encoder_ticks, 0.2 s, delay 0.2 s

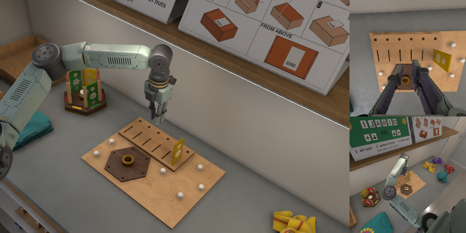R joints -23 110 84 83 70 98 -59, 746 -193 173, 0 1 -100, -5 -100 0, 20. Torso joints 609. Base. Camera -28 -775 1025, 63 41 -66, 61 -79 9
1781,3304,3005,2987,2848,3168,1380,20,609,0,0,2048

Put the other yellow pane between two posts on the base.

1939,3300,3045,2881,2858,3161,1329,20,610,0,0,2048
